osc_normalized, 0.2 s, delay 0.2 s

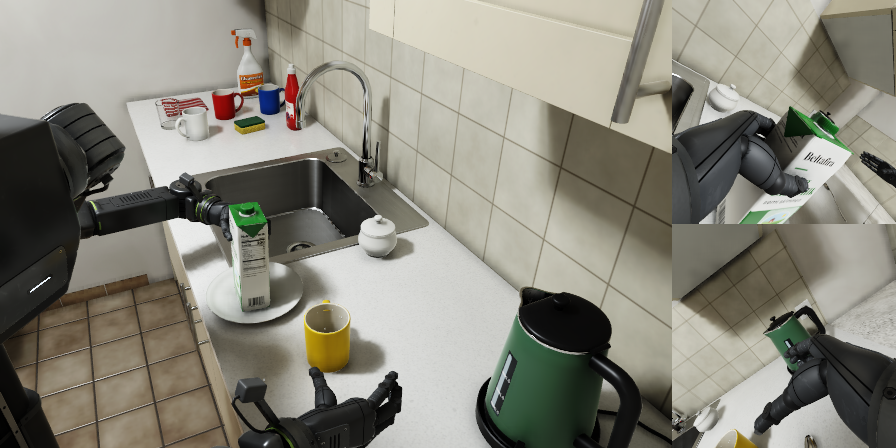R 498 134 206, -22 94 -24, 97 23 0, 81, tips 13 -9 104, 17 87 105, 3 88 106, -10 88 102, -23 87 86. L 168 459 146, 65 -75 -11, -76 -65 -2, 53, tips 15 -6 105, 18 -72 105, 3 -72 106, -11 -71 102, -23 -67 92. Camera 640 -293 706, -30 79 -53, 94 35 -1

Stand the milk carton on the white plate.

[0.000, 0.000, 0.000, 0.000, 0.000, 0.000, -1.00, 0.000, 0.000, 0.000, 0.000, 0.000, 0.000, 0.000, 0.000, 0.000, 0.000, 0.000, 0.000, 0.000, 0.000, 0.000, 0.000, 0.000, 0.000, 0.000, 0.000, 0.000, -0.36, 0.012, 0.078, 0.003, 0.001, -0.045, 0.001, -0.001, -0.023, 0.002, -0.004, -0.021, 0.002, 0.000, -0.010, 0.000]
